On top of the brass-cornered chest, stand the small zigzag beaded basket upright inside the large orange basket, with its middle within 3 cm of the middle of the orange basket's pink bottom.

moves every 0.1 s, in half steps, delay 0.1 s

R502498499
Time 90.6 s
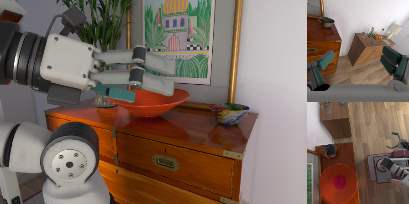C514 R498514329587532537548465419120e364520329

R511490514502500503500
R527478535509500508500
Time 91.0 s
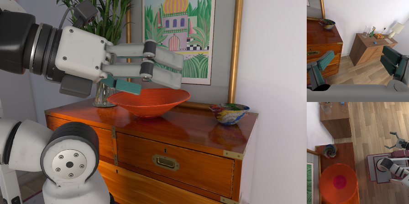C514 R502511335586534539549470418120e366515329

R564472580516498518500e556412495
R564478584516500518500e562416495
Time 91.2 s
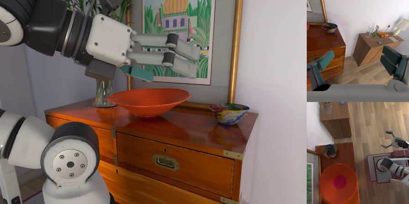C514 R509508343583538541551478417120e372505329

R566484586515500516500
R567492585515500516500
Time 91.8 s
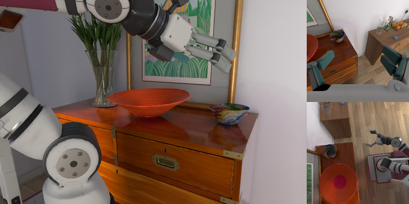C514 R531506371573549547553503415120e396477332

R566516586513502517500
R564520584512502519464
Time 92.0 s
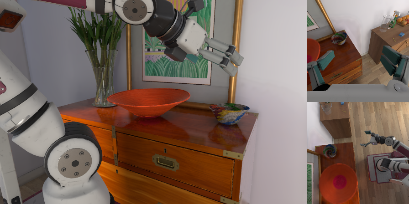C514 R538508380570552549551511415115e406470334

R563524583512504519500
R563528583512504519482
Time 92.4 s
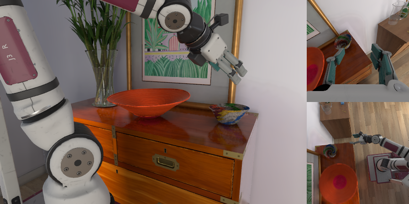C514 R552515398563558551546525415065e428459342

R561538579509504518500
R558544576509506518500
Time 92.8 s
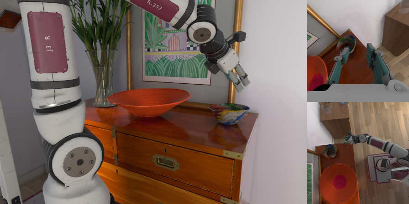C514 R565524416556564553538537415048e450455355

R549560571506506518500
R544568567506506518500
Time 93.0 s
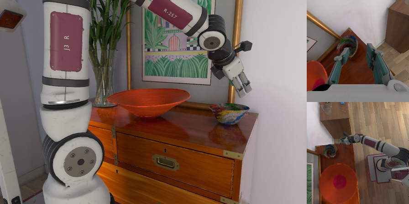C514 R571531424552567553533541415048e460456362

R534566554505506516500
R523562543504506515500
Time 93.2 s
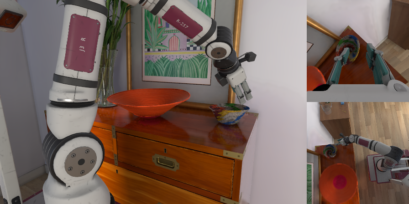C514 R576539431549569553528545415048e469457369

R511542524503504508500
R504516509
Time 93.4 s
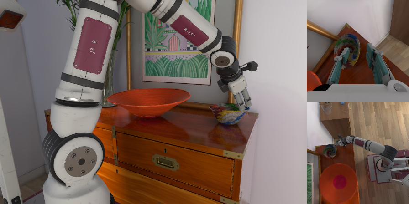C514 R578546435546571553524547415048e476460375

hold
R499494498500500500500
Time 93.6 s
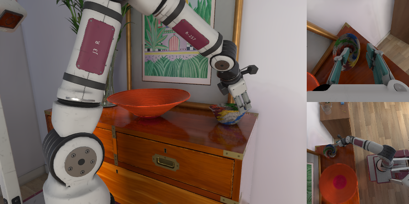C514 R578547436546571553524548416048e478460376

hold
hold
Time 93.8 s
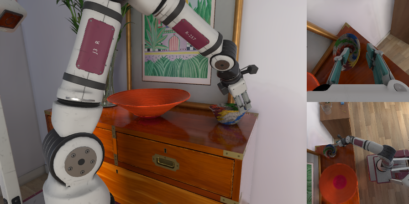C514 R578547436546571553524548416048e478460376

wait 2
R498496497
R498494497
R498492497
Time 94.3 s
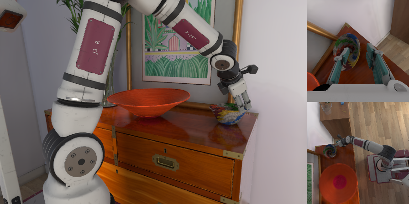C514 R578547436546571553524548416048e478460376

hold
hold
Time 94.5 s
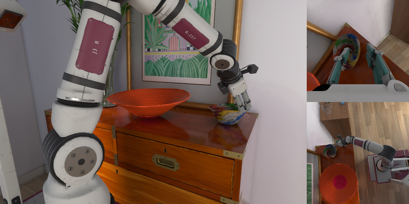C514 R578546435546571553524548416048e478460376

hold
R504520505
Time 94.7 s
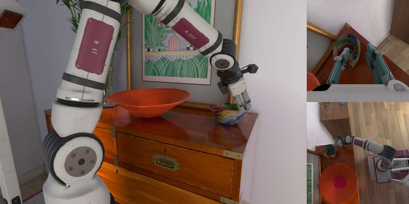C514 R578546435546571553524548416048e478460376

R510542513501502502500
R512552519
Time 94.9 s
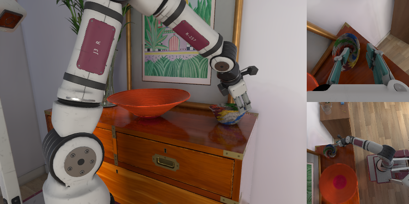C514 R579549436546571553524548416048e479460376

R509542518
R506532518
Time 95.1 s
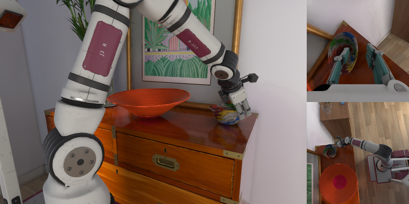C514 R580555439546571553523548416048e483462379

R505524514
R500512507
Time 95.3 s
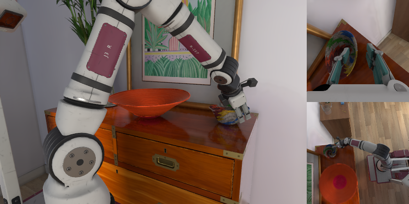C514 R581559441546571553523549416048e486464380

hold
hold
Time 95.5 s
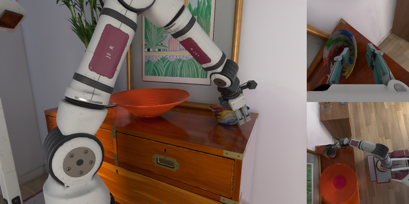C514 R581560441546571553523548416048e487465381

R499496498500500500460
R499496498500500500460
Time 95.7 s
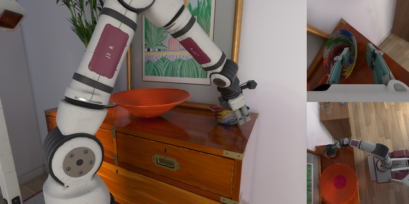C514 R581560441546571553523548416048e487465381

R500496500500500500460
R499496498500500500470
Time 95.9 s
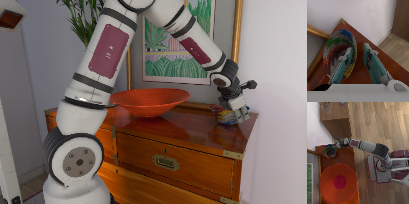C514 R581560441546571553523548416018e487465381

hold
hold
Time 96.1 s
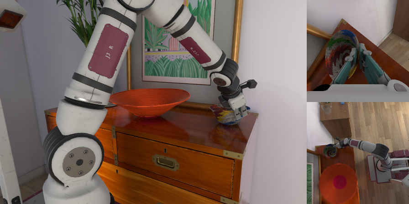C514 R581559441546571554523549416006e487464381

R499500498
R498488497
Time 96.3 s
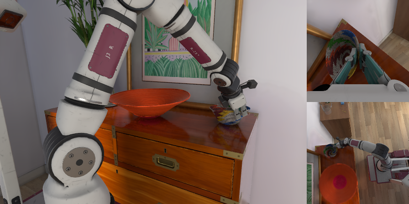C514 R581559441546570554523550416006e487464381

R498472497
R493452498
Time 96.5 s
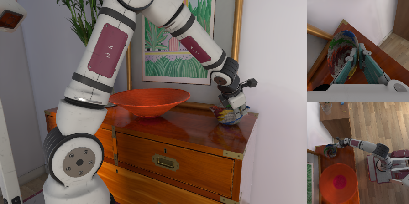C514 R581558441546571554523549416005e487464381

R488436504502500499500
R481434505
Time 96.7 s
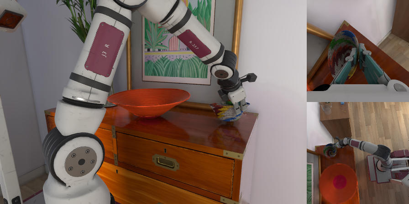C514 R580552441546571553523548415005e484463381

R479444506
R487466503
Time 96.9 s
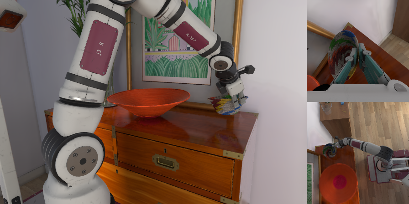C514 R578546442546571553523548416005e480461379

hold
hold
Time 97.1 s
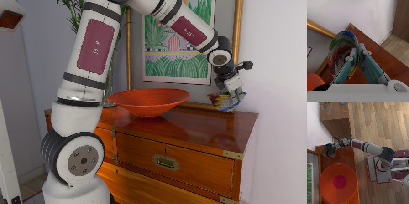C514 R577544442546571553523548416005e477460379

hold
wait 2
R489468506501492502500
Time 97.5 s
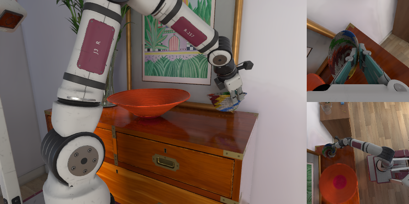C514 R577544443546571553523549416005e477460379

R475438514501482502500
R454422522503476500500
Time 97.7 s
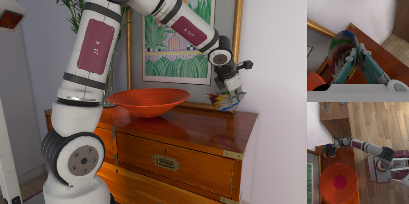C514 R577542443545571555525549416005e476460378

R439424532503472500500
R424434538503470500500
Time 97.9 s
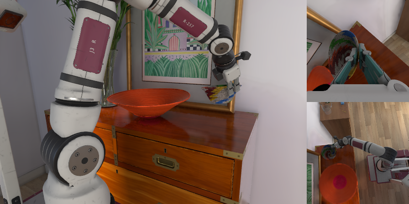C514 R572534446539571559532549419005e473459376

R413448544503468500500
R407462546501468502500
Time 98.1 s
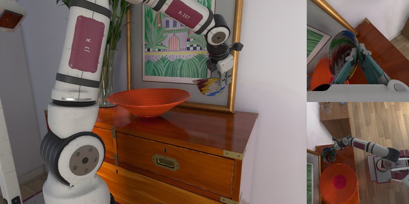C514 R564527450532571563541550423005e469458373

R404474549502468503500
R401488551502468503500
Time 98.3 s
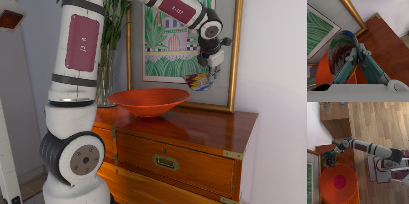C514 R554523455525571567550550429005e466457371

R401498548501470502500
R404510549501470502500
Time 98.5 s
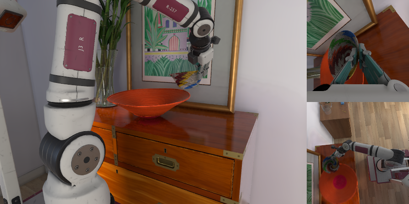C514 R544522461516570569557551436005e464457370

R404518549502468503500
R410532547502470503500
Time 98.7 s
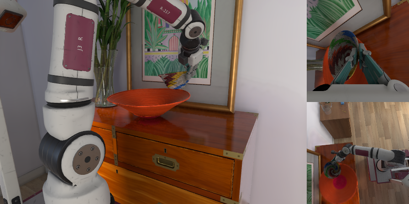C514 R533523466508570571564551442005e463456370

R414542546501470502500
R425554540501472502500
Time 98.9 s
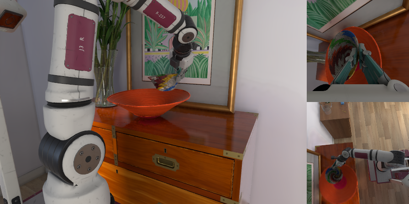C514 R523527472499570572570552451005e463457371

R435564537500474503500
R453562528500478503500
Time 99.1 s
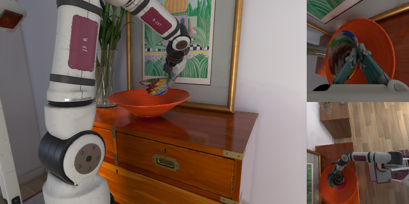C514 R515533477491570571575552458005e464457374

R471550517501482502500
R486526505501490502500
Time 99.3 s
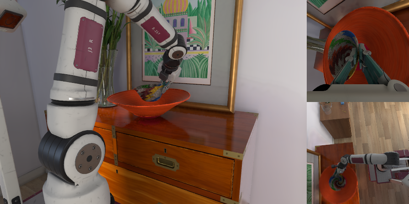C514 R509540480484570570578552465005e467458379

hold
R500496497
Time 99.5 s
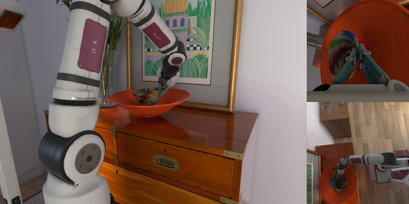C514 R508544482481570569579553469005e468459381

hold
hold
hold
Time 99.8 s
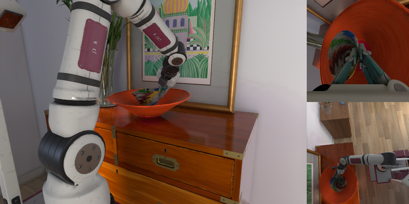C514 R508544482481570569579553469005e469459381

R498520501
R498546504
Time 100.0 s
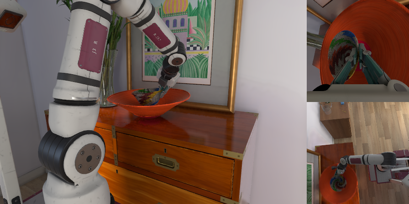C514 R508545482481570569579552469005e469459381

R498552504
R498542501
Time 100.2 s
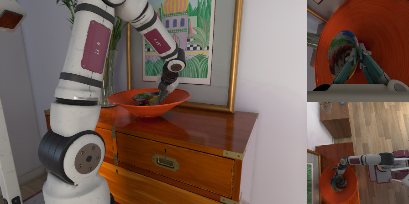C514 R508551483481570569579553468005e470460384

R497534500
R499524498
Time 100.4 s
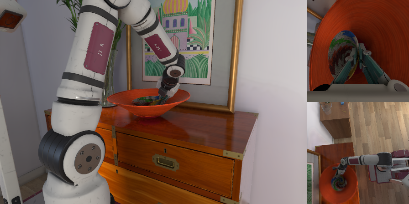C514 R508556483481570569579553469005e472461386

R499512496
hold
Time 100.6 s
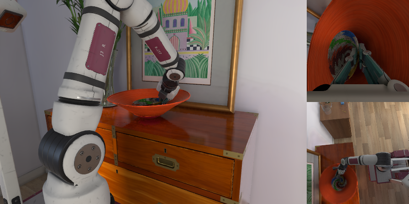C514 R508558483481569570578554469005e474462387

hold
hold
